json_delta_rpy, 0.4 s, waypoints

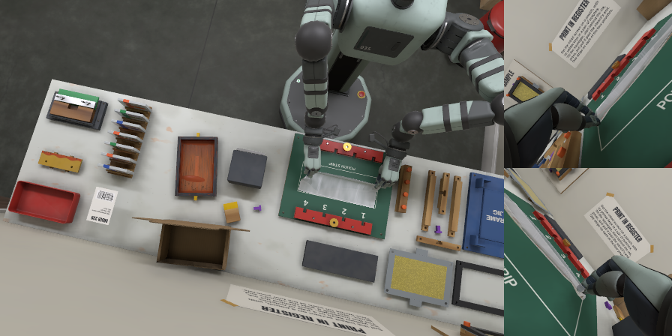R 562 -109 45, 48 9 -87, 86 15 49, 0, tips 5 40 103, 16 33 102, 5 40 55, -8 36 47. L 546 125 40, 49 0 -87, -87 0 -49, 0, tips 13 -34 106, 14 -44 106, 6 -38 53, -8 -36 47. Base. Camera 756 -284 1097, -16 -3 -99, -22 97 1

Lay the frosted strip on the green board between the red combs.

{"right": {"position": {"x": 1.3, "y": -0.9, "z": 0.2}, "rotation": {"roll": 0.0, "pitch": 0.0, "yaw": 0.1}, "grip": 0.16, "thumb": {"thumb_x": 8.2, "thumb_y": -20.0, "thumb_z": 0.8}, "index": {"index_x": -2.9, "index_y": 26.7, "index_z": 3.2}, "middle": {"middle_x": 0.0, "middle_y": -2.3, "middle_z": 5.2}, "ring": {"ring_x": 0.0, "ring_y": -0.6, "ring_z": 7.1}}, "left": {"position": {"x": 0.4, "y": 0.3, "z": -0.8}, "rotation": {"roll": 0.1, "pitch": 0.1, "yaw": 0.0}, "grip": 0.19, "thumb": {"thumb_x": 0.0, "thumb_y": 15.2, "thumb_z": -1.4}, "index": {"index_x": -1.2, "index_y": -15.6, "index_z": -0.5}, "middle": {"middle_x": 0.0, "middle_y": 1.2, "middle_z": 7.4}, "ring": {"ring_x": 0.0, "ring_y": 1.2, "ring_z": 7.2}}, "base": {"forward": 0.1, "left": 0.0, "turn_left": 0.0}}
